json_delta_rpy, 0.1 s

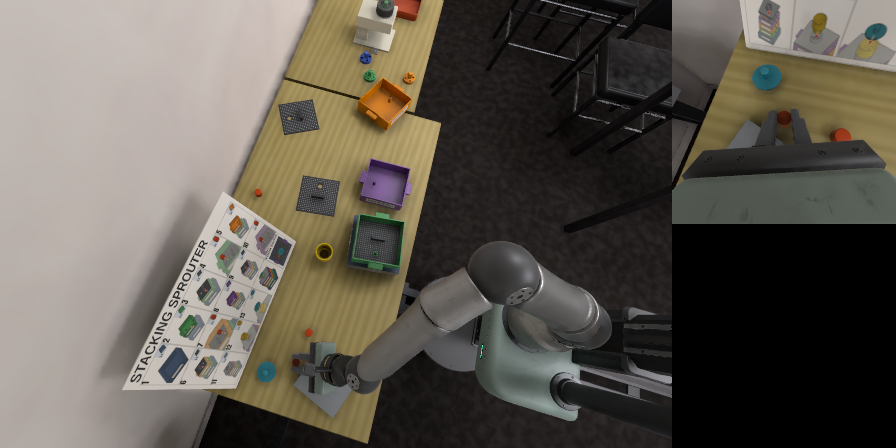R 629 285 24, 67 19 -72, 27 -96 0, 20. Base. Camera 596 154 906, 5 -29 -96, -96 -29 4

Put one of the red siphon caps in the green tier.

{"arm": {"position": {"x": 0.0, "y": -4.8, "z": 8.8}, "rotation": {"roll": 0.0, "pitch": 0.0, "yaw": 0.3}, "grip": 0.00}}
